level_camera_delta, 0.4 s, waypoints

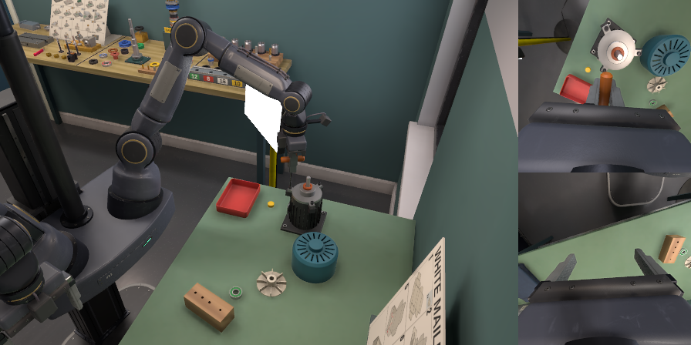R -380 669 381, 0 100 0, 52 0 85, 110. L 96 714 915, 0 100 0, 13 0 -99, 16. Camera 1751, 0 63 78, 100 0 0

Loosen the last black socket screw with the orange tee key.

R500500500500500500500 L500501500500463500484
